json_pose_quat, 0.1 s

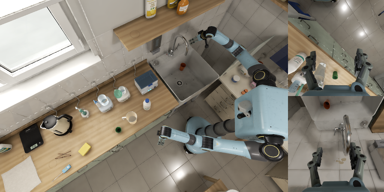R 474 -650 686, 32 -38 -87, 74 67 -3, 78. L 613 241 550, 0 0 -100, 0 100 0, 104. Camera 721 399 1747, 8 -36 -93, -98 -21 0
{"right": {"position": [0.474, -0.650, 0.686], "rotation": [0.231, 0.387, 0.885, -0.116], "gripper": 0.078}, "left": {"position": [0.613, 0.241, 0.550], "rotation": [0.001, -0.001, -1.000, 0.000], "gripper": 0.104}}

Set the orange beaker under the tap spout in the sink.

{"right": {"position": [0.456, -0.698, 0.674], "rotation": [0.196, 0.384, 0.899, -0.076], "gripper": 0.083}, "left": {"position": [0.614, 0.241, 0.550], "rotation": [0.000, -0.001, -1.000, -0.001]}}
